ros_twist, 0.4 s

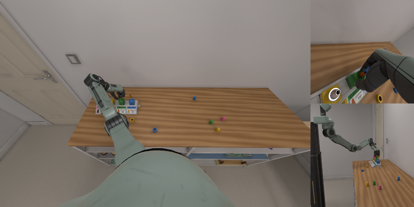R 681 350 123, 0 0 -100, 58 -82 0, 21, tips 18 28 149, 20 82 150, 8 54 84, -14 49 75. Base. Head 5 50. Camera 106 6 758, 64 5 -77, 8 -100 0

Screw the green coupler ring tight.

twist: {linear: {x: 0.000, y: 0.000, z: 0.000}, angular: {x: 0.00, y: 0.00, z: 0.00}}
gripper: {position: 0.011}
thumb: {thumb_x: -0.053, thumb_y: 0.024, thumb_z: 0.001}
index: {index_x: 0.050, index_y: -0.022, index_z: 0.001}
middle: {middle_x: 0.000, middle_y: 0.000, middle_z: 0.000}
ring: {ring_x: 0.000, ring_y: 0.000, ring_z: 0.000}
cmd_vel: {linear: {x: 0.000, y: 0.000}, angular: {z: 0.000}}
head: {pan: 0.00, tilt: 0.00}
